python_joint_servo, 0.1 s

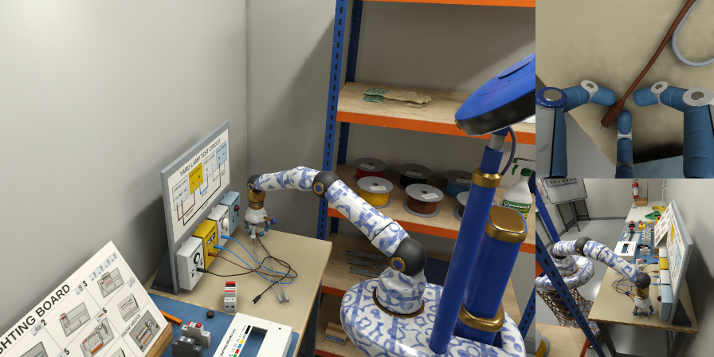R joints 26 63 8 52 -8 64 -60, 641 -237 -1, 1 0 -100, 75 66 1, 22, tips 0 -20 132, 16 10 132, -16 9 132. Torso joints 522. Base. Camera 119 1094 1013, 30 -84 -46, -94 -34 1
arm.servo_j([0.451, 1.097, 0.145, 0.915, -0.143, 1.124, -1.049])
arm.gripper.move(0.022)
arm.move_thumb(0.000, -0.020, 0.132)
arm.move_index(0.016, 0.010, 0.132)
arm.move_middle(-0.016, 0.009, 0.132)
torso.move(0.522)
base.move(0.000, 0.000, 0.000)

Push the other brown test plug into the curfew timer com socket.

arm.servo_j([0.451, 1.099, 0.146, 0.914, -0.142, 1.125, -1.049])
arm.gripper.move(0.015)
arm.move_thumb(0.000, -0.017, 0.132)
arm.move_index(0.012, 0.008, 0.132)
arm.move_middle(-0.012, 0.007, 0.132)
